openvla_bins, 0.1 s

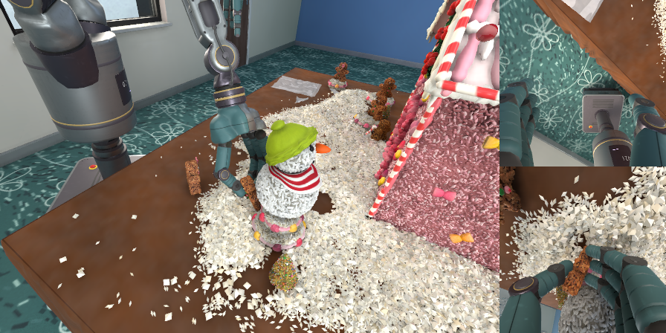R -1 52 711, 20 93 31, 79 -34 51, 34, tips 0 -36 231, 37 18 234, 0 27 236, -37 17 234. L -82 -750 1286, -6 78 63, 17 63 -76, 202, tips 0 120 232, 37 -117 234, 0 -117 234, -37 -117 234. Camera 1307, 6 -78 -62

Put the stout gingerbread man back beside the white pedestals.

127 125 128 128 128 128 25 128 128 128 128 128 128 128 128 128 128 128 128 128 128 128 128 128 128 255 128 128 128 128 128 128 128 128 128 128 128 128
